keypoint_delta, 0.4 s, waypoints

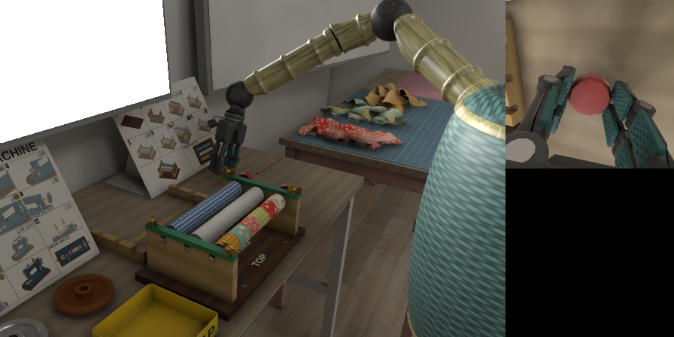R -68 598 1322, -20 95 -25, 68 31 67, 45. Base. Camera 1394, 2 41 91, 100 -4 0

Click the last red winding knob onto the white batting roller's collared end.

R565509482466424434432462407 B500500500
